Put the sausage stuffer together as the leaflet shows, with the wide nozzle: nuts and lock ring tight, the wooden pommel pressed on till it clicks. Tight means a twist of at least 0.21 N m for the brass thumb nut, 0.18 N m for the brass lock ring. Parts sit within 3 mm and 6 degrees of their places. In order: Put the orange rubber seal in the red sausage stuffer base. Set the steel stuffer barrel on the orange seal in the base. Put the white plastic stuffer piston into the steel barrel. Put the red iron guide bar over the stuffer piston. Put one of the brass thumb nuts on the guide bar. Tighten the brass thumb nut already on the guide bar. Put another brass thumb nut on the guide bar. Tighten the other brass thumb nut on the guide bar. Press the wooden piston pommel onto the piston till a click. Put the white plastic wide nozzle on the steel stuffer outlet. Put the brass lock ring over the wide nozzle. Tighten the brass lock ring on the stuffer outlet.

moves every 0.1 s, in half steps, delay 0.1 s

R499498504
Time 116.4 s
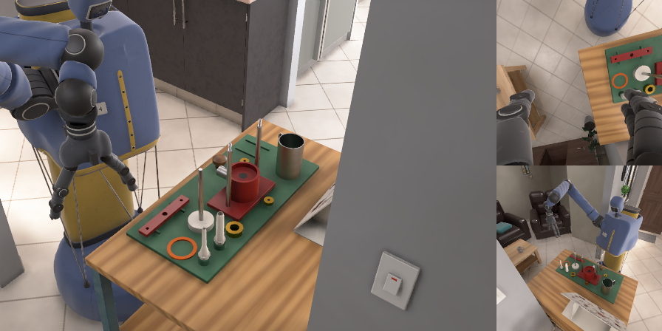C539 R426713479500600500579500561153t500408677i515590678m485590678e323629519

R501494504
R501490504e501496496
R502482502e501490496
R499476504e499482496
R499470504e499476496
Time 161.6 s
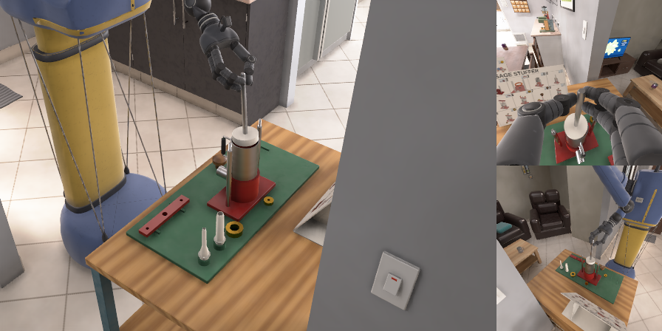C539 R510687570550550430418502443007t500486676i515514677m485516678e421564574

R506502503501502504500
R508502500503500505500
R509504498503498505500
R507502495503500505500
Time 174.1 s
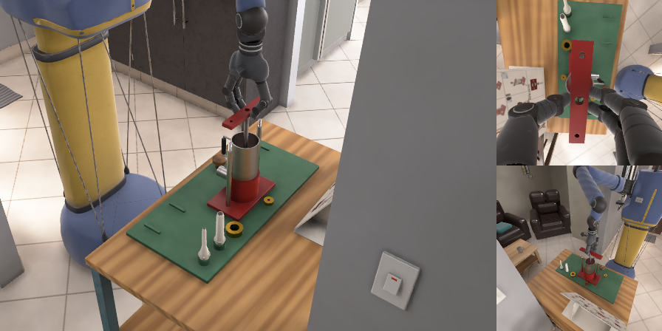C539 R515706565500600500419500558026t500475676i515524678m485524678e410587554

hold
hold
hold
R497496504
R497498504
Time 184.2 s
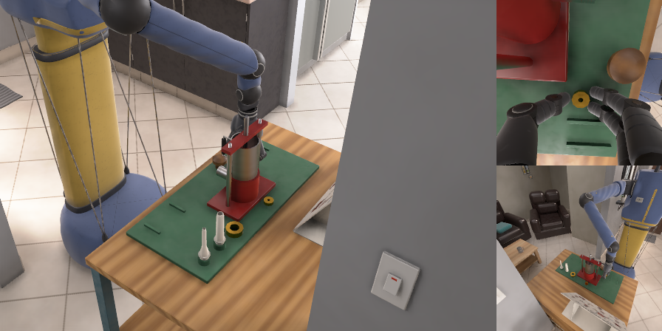C539 R517783605501600500419501558025t500477675i515525677m485524677e437635563

Rt500521491
Rt500521491m500483495
R500494502
R500488502i500483495
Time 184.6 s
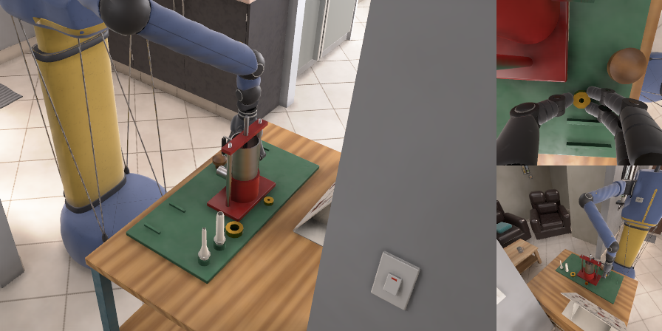C539 R517783605501600500419501558021t500479675i515522676m485522676e437635562

R500476502500498500500t500520492i500484495m500484494
R499456504500488500500e498466498
R499432504500478500500t500518493i500485495m500485495e498446500
R499408504500462500500t500517493e494430499
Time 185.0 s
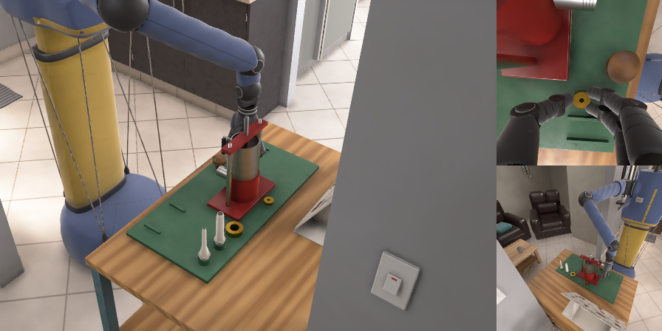C539 R517779604501600500417501555021t500479675i515522677m485522677e436631562

R500390502498446502500i500486495m500486495e493412503
R502378502498432502500t500516494i500487496m500487496e491402506
R501372504500424502500t500515494e486394510
R500370502500420502500e485390515
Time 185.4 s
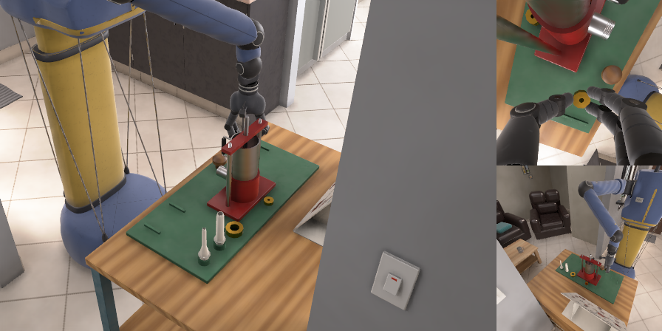C539 R517753605502600499401502514021t500479675i515522677m485522677e433606562

R500370502500420502500i500488496m500488496
R502368502500418502500
R502372500498420502500t500514495
R503384493497422504500
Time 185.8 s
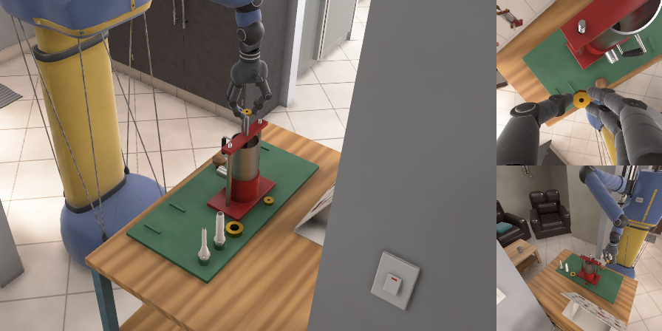C539 R517727605502600500410502456021t500479675i515522677m485522677e427584566

R508398479499422504500e476450508
R519426455500424502500t500514495i500489496m500489496
R525458432500424502500
R530490420500426502500
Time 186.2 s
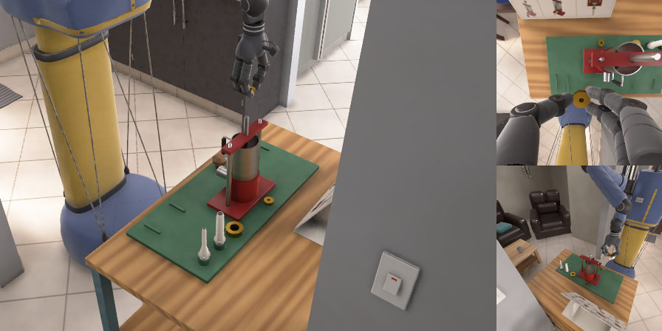C539 R519709599502600499442501418021t500479675i515522677m485522677e423575567

R531514422498428502500
R521534441498440500500e518534493
R515540466498454500500t500513495i500490497e513548484
R503536484498474500500
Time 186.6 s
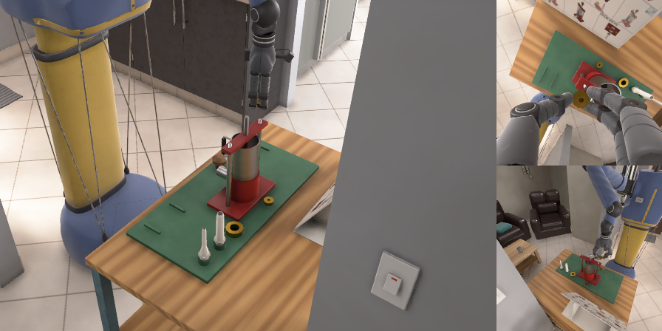C539 R525713582501600500493500400021t500479675i515522677m485522677e425578568

R500524498498488500500m500490496
R499508506
hold
hold
